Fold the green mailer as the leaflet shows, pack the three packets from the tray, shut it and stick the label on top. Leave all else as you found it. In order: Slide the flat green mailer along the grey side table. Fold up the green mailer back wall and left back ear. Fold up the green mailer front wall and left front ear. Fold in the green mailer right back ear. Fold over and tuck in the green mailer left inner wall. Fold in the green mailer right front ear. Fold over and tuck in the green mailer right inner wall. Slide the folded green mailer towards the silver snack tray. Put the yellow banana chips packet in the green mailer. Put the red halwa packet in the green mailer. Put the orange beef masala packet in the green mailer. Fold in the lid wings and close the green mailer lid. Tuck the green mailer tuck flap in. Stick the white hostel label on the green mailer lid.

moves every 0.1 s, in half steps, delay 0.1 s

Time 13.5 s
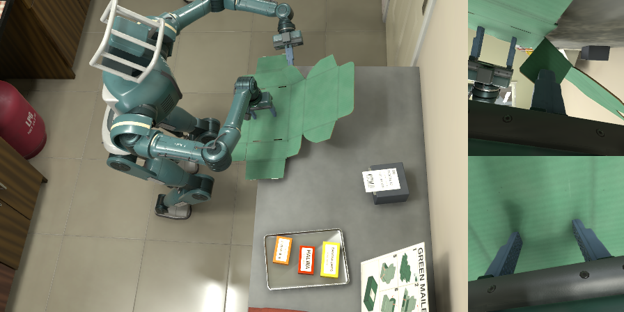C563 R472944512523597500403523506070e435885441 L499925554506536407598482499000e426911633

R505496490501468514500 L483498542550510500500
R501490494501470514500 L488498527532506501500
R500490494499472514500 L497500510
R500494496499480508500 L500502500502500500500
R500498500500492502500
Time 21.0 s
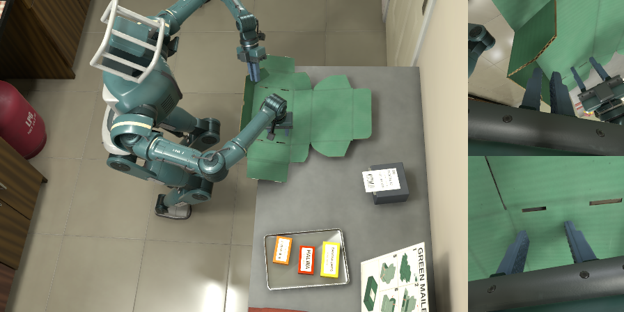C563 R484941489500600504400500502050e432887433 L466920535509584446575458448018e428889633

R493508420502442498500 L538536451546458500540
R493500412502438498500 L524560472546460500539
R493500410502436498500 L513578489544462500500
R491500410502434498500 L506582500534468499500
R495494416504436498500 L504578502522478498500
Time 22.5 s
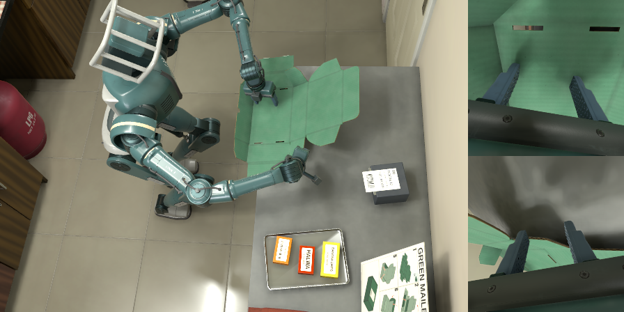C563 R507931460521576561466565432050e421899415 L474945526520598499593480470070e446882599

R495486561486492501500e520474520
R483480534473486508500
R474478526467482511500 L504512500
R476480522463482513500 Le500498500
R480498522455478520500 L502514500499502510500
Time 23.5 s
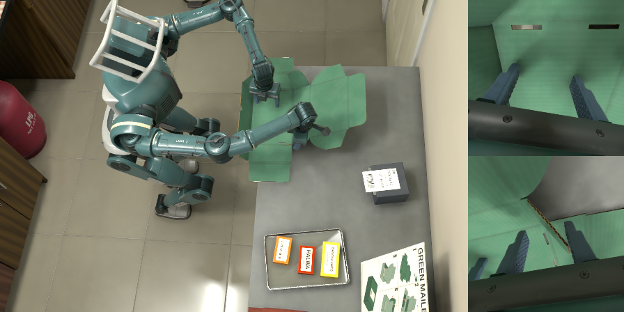C563 R500931477484599505489503401050e437885449 L474946526500600500595500470070e447884596

hold
R500500498 L500514500
hold
hold
R500500506500498500460
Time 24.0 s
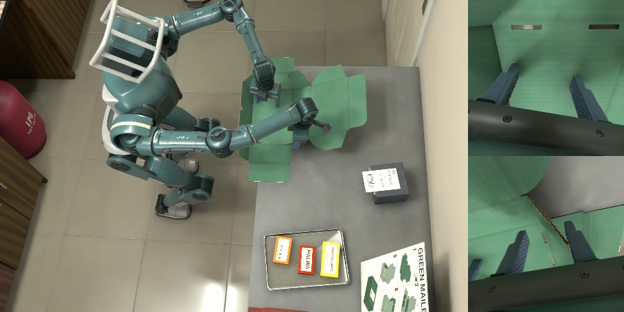C563 R500931477483599502490500400050e438885454 L474946526500600500595500470070e447884595

R501500512500496500460
R501500514500496500460
R501502510500498502462
R502502506
R502504504500500498500
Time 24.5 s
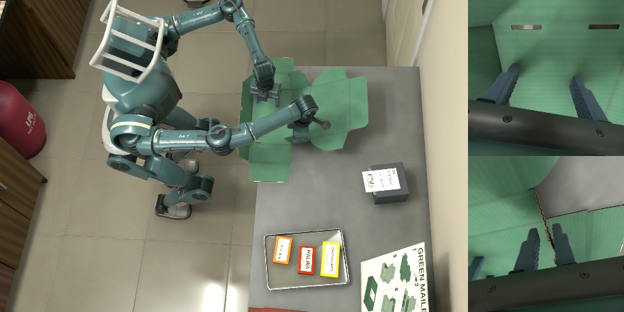C563 R500931480482598501492500400015e439885455 L474946526500600501595500470070e447884595

R496504500499500488500
R490502499498500478500
R488504499498500472500
R488506499496500472500 L500510500
R488508499496500472500 L500486504
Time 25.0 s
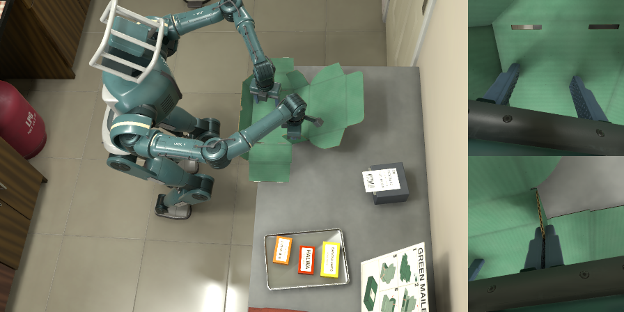C563 R498930480499600500492500400002e436883443 L474946526500600500595500470070e447884595

R486510497498498472500 L501462508
R486512497498498470500 L502462506
R486514499496500470500 L500484502
R488516499496500472500 L500498500
R488518499496500474500
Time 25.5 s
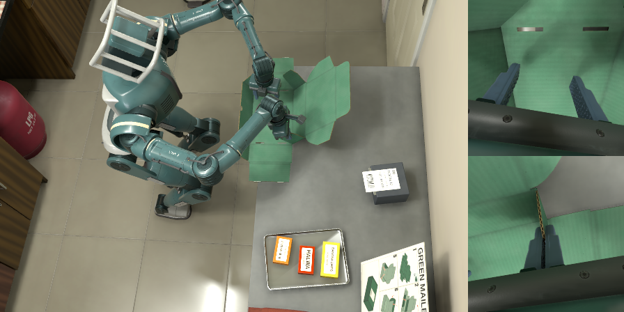C563 R494930481527596498492500400002e429882428 L474940527500600500595500470070e447882596

R488520499496498474500
R488520499496498476500
R492518499499498486500
hold
R500516498
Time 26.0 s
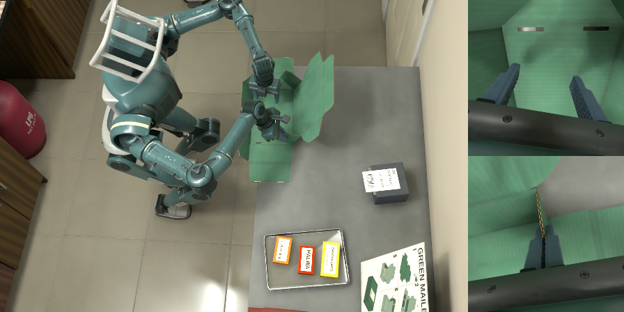C563 R491931481547588497492501400002e424882420 L474940527500600500595500470070e447882596

R500516498498500504500
R500516498498500504507 L502494500500500500540
L502460502e494472500
L502420504
L501402512496500498500
R500516498498500504507 L500408524490500499500
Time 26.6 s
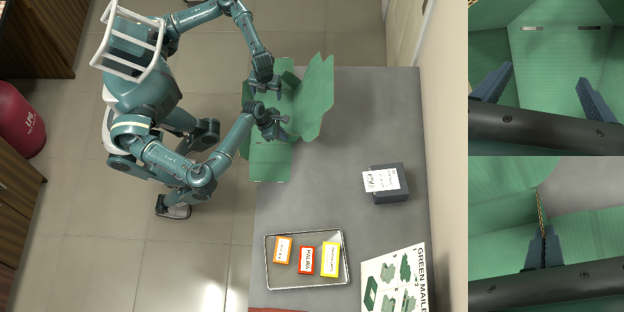C563 R491931481547588497492501400002e424883420 L474931528500600500595500470093e446877597

L499438554486500497500
L499468580482502496500
L498492596480502496500
L498504600480500496500e443528613
L497512603482500496500e435530606
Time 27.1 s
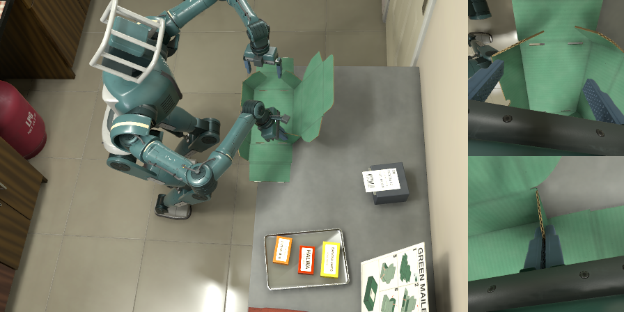C563 R491931481547588497492500400002e424882420 L474917543504599486595492469110e438875616

L494514601480500496500e428532596
L488522597480500496500
L482532594480500496500
L471548585480502496500
L462558575480502496500
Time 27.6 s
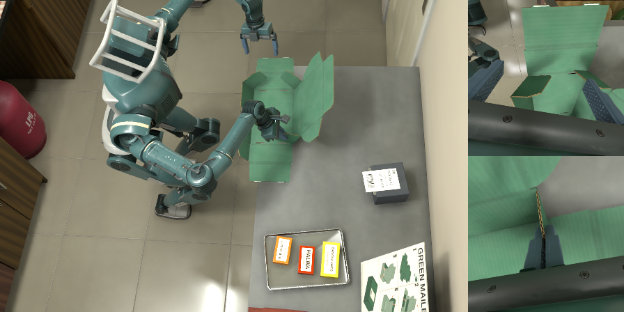C563 R491931481547588497492500400002e424882420 L470922570509594468594482472110e417885642

L458564570482500496500
L455568566482500496500
L460576555480500496500
L467586541480500496500
L481598516480502496500
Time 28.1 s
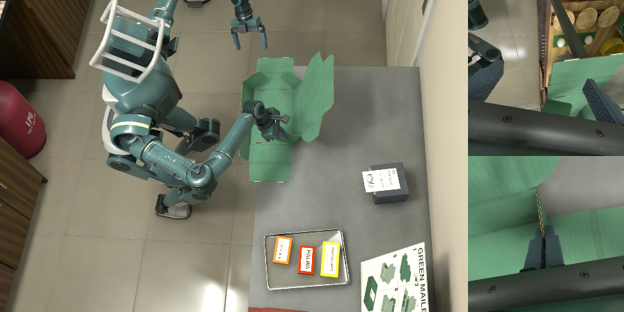C563 R491931481547588497492500400002e424882420 L459939588513586451593472476110e390894655

L493598491482502496500
L501570466488500497500
L504532453
L503490462
L502460478
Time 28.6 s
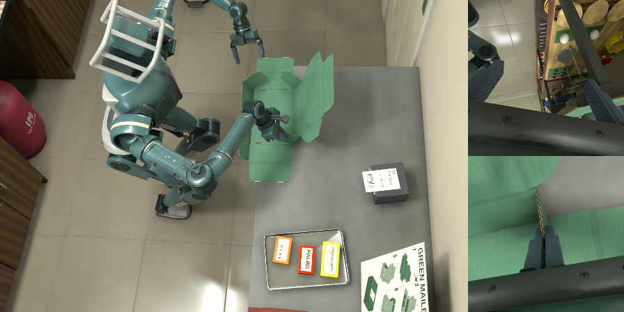C563 R491931481547588497492500400002e424882420 L457958584516578440592466479110e387896656

L502444482
L504440478502500500500
L507438467510494499500
L513436459518486499500
Re502506502 L516434451522482498500e557482485
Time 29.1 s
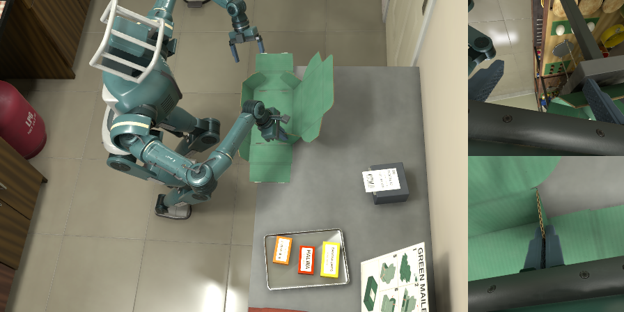C563 R491931480547588496492500400002e424882420 L458945579518580442592466482110e389895656

L516438449524478498500e568472478
Re502498502 L511454445526472496500e579470465
L507470443528468494500
L505480443526468494500
L508486449526470494500e597480438
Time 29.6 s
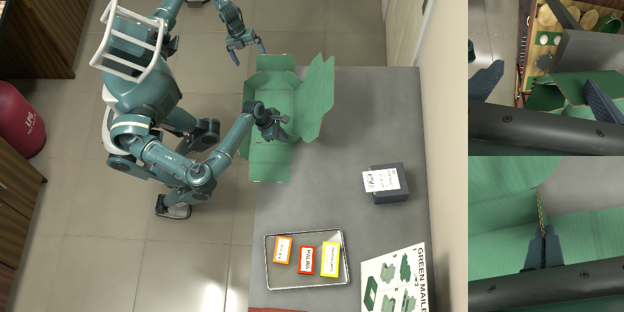C563 R491931480547588496491500400002e424882420 L460931566532589467594465496110e407889649

L506490455522478494500e593530436
Re502504502 L502494458510488495500e577586439
L501502464e554606447
L501504468e540596449
L501504468e534578445
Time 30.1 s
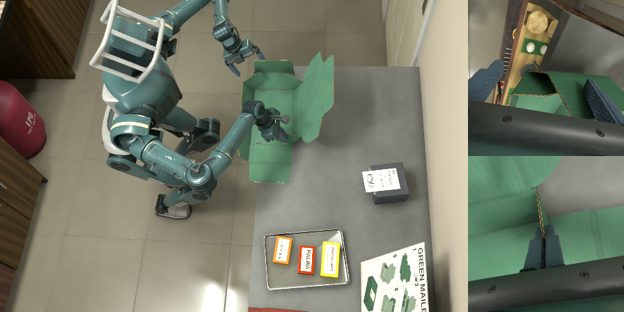C563 R491931480547588496492500400002e424881420 L461928554540590485592461507110e428900633

L501504468e529564443
L503502468e526550446
R486530501 L522500470500500502500e522530454
R468548503500498504500 L546496472
R456566504 L558494477
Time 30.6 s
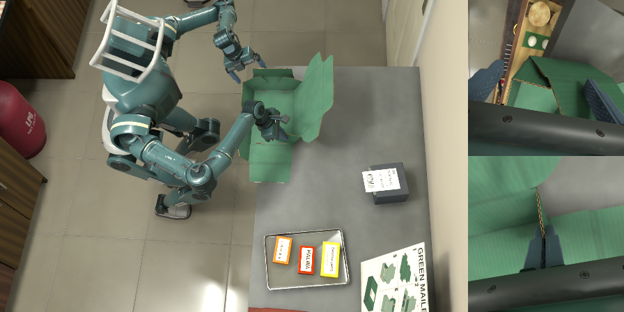C563 R491931480548588496491500400003e424881420 L463928546540591485592461507110e435915620

R458574503499496510507 L558494477
R472562504 L539496459
R486542503 L516498432
L503506436504506504500
L501518460511514511500
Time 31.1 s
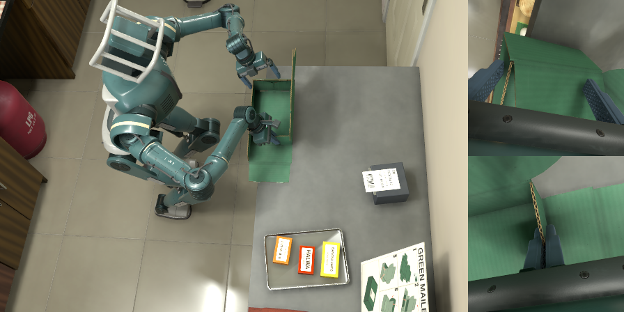C563 R484939481548587496492500400003e422885417 L473926536539591485592462508110e441913609

L502522478513518515500
L503526484515518515500e510484481
L503546492511514511500e502496498
L504568502e491520513
L505570514
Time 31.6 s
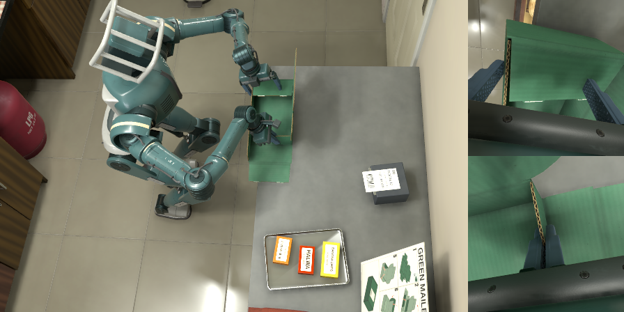C563 R484939481548588497492501400003e422885417 L473932530529595492595471493110e445911602

L504554526500504502500
L503530536507522507500
L501516540515546511500
L501506538519562514500e496472526
L503504534519566516500e502458520
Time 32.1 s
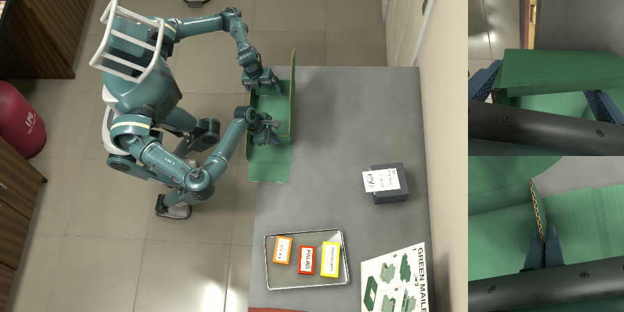C563 R484939481548588496492501400003e422885417 L474942536523597492594475475110e441914608

L507502532519566516500e505460510
L508502529519564516500e506460503
L508502519513544513500e504464504
L505502510
L502504502502502502500
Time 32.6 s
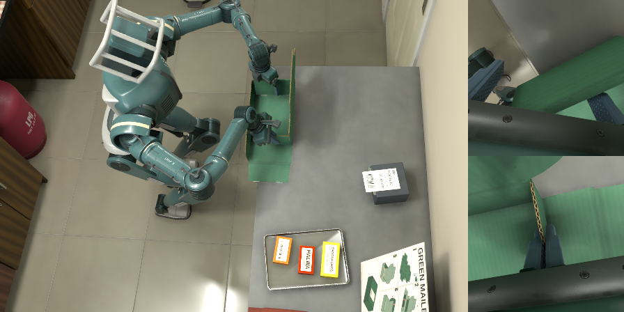C563 R484939481548588496492500400003e422885417 L475942544508600499567494426110e442904611

hold
R494530502499498506490 L502502500502502500460
L518500502502524500460
L536498503504550500460
L546498502506566498460
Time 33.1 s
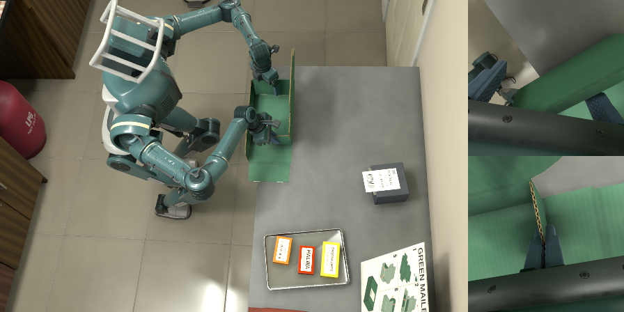C563 R483939481548588497492501400002e422885417 L475942544507600499564495424103e442903611

L544498500505570492460
L540500499507566485460
L534500497506560479460
L528500494506546471460
L521500492505530465460
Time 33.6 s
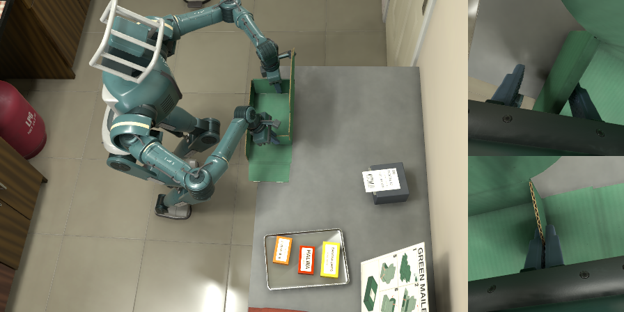C563 R483939481548588497492501400002e422885417 L485941544514599499511497401058e443902609

L517500491503516464465e492494521
L513500493499506464500e492498519
R496522500499498508500 L513502493498500470500
R500514500499498512500 L513504493496498478500
R504504498499500514500 L508508497497498486500
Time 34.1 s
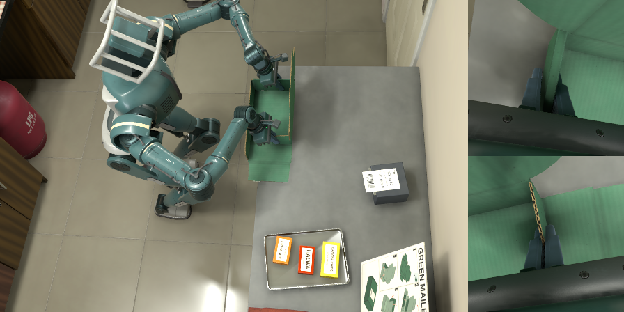C563 R483939481548588497492501400002e422885417 L490940541545589496490500401010e442902613

R504496498499502514500 L504510498500498494497
R504496500
hold
R502498500
hold
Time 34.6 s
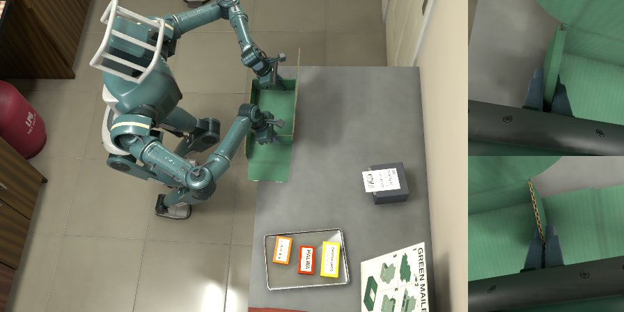C563 R484938481541591497491501400002e423884418 L491940541550586495490500400009e441902614

R502500500500500500500
hold
L500514498
L500522500
L500532500
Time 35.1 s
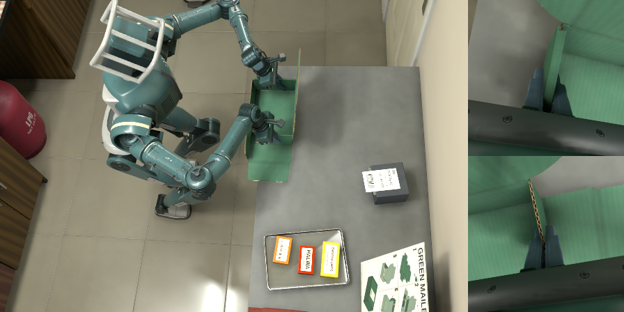C563 R484938481540591497491501400002e423884418 L491940541550586495490500400009e441902614

L500542500
L500554500
R502502500 L500564500
L500568500
L500570500
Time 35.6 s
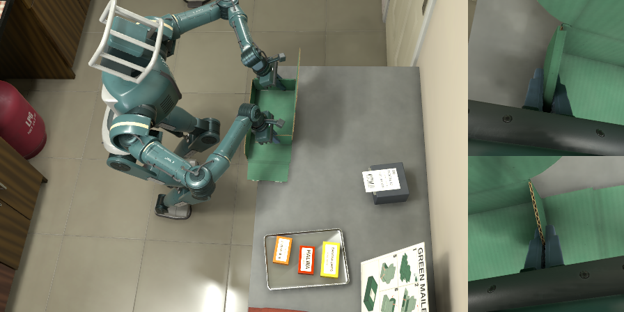C563 R484938481541591497491501400002e423884419 L491940541551586494490500401009e441903614

hold
hold
hold
hold
hold
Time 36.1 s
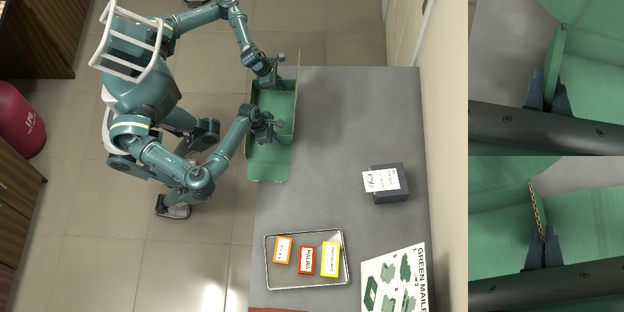C563 R483938481541591497491501400002e423884418 L491941541552585495490500401009e441903614

hold
R504500500500500500506 L498550500500498506500
L498532500
R504500500500500502500 L498514500
R504498500498500504500 L498498500
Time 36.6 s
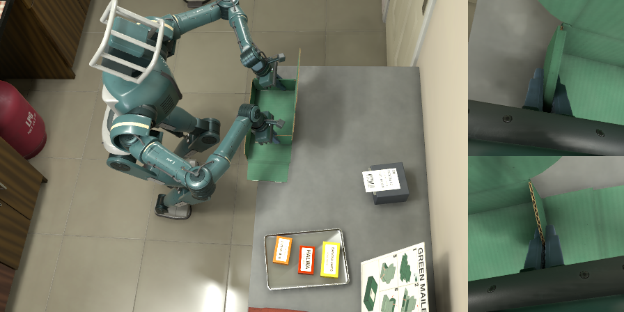C563 R484938481540592498492501400002e423884418 L491941541552585495490500401009e441903615

R502498502498500504500 L498494500
R500498502500500504500
R498500500
hold
L500500500
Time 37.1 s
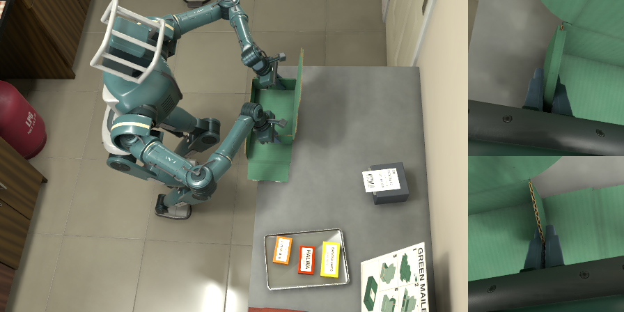C563 R484937481537593498491501400002e423884419 L491940541550587495490500400009e441903614

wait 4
R498502500
hold
hold
hold
L500516500
L500532500e498506502
L500540502e498510500
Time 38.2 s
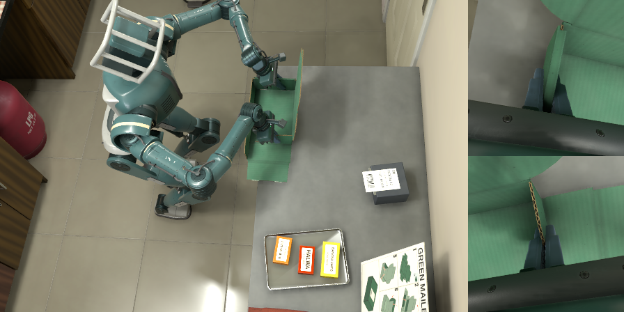C563 R484938481537593498491501400002e423884419 L491940541550586495490500401009e441903614

R502502502500500500500 L500550502
L500562502
L500572502
L500576502
hold
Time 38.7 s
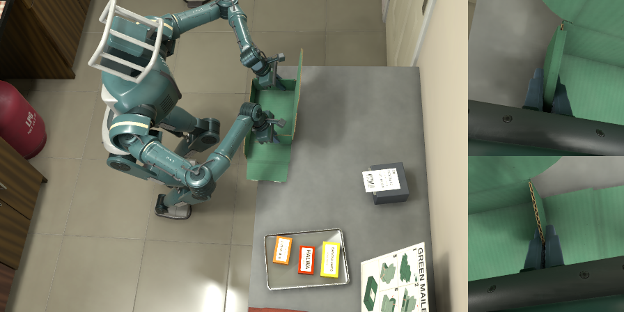C563 R483937481537593497491501400002e424883419 L491941541552585494490499401009e441903615

R506506500 L506506500500500502500
hold
R504502500498500500506
hold
hold
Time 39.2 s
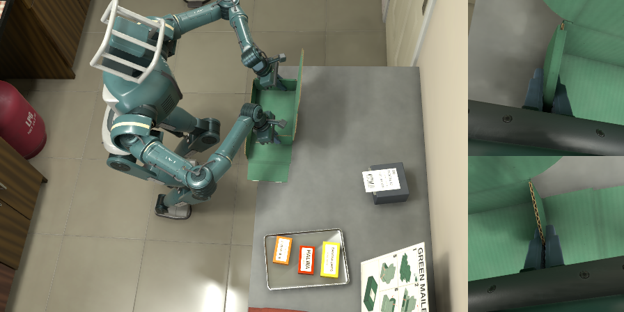C563 R484938481538593498491501400002e423884419 L492941540552585494489499401009e441903615

L500500500500500500500
hold
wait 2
L500502500500500500504
hold
L500506502500498500500
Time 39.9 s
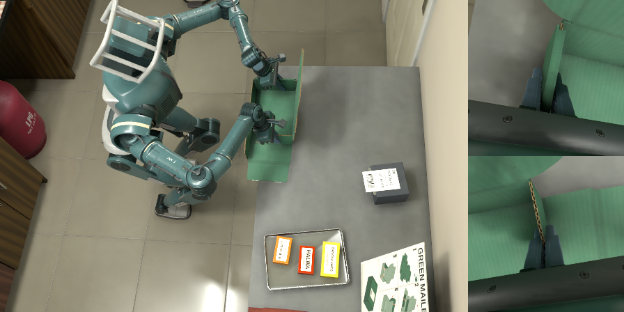C563 R484938481537593497491501400002e423884419 L492941540552585494489499401013e441903615

L500510502500498502500
L500514502500500504500
L500516502500502504497
L502516502
L502514502
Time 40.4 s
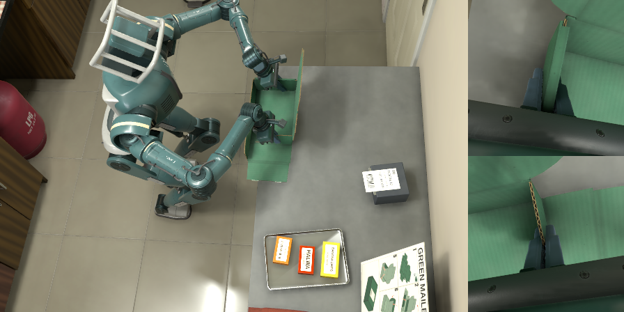C563 R484938481537593498491501400002e423884419 L492943541550587494489499401010e441904615

hold
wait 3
L502522502
L502532502
L502538502
L502542502
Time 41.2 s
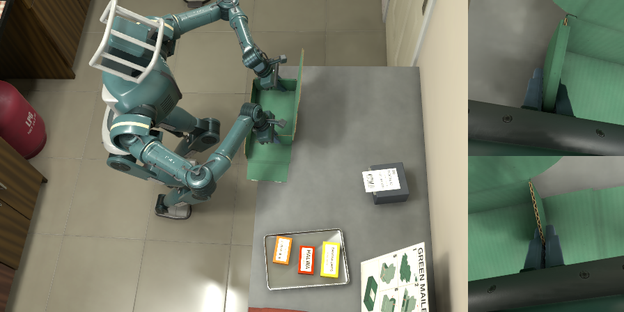C563 R484938481537593497491501400002e423884419 L492943541550586493489499401010e441904615

L502542502
L502542502502500500500
hold
hold
hold
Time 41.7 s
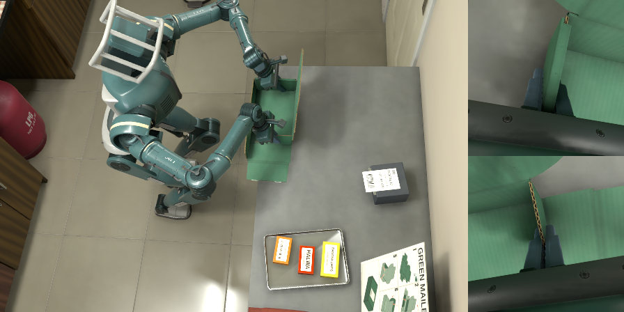C563 R484938481538593497491501400002e423884419 L491944541548588494489499401010e441905614

hold
R503492512500500502540 L506532501500500496495
R506482526500500500540 L506522501500500496495
R516480547505504490540 L506514501500500494495
R525486562510508479540 L506506501
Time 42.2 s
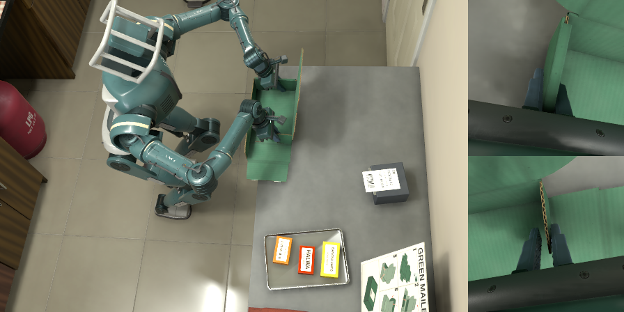C563 R484935484539592498491501400019e424883421 L491944541547588494489499401009e441905614

R534490567514506481540
R538488565517502489537
R541488553520500494500 L504506500
R541492537520500496500
R534496517
